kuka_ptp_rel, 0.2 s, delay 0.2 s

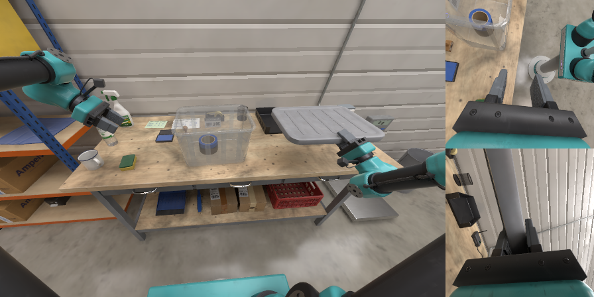R joints 40 12 131 -64 -86 96, 503 -511 1164, 88 34 34, -36 1 93, 23. L joints 7 15 79 25 89 83, 543 340 1231, 1 -71 -71, -100 -1 0, 45. Camera 54 -6 1510, 76 -6 -65, -8 -100 0

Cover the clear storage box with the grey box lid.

R: PTP_REL {A1 -7.06, A2 -2.57, A3 1.26, A4 5.38, A5 4.93, A6 -1.01}
R: GRIP(0.5)
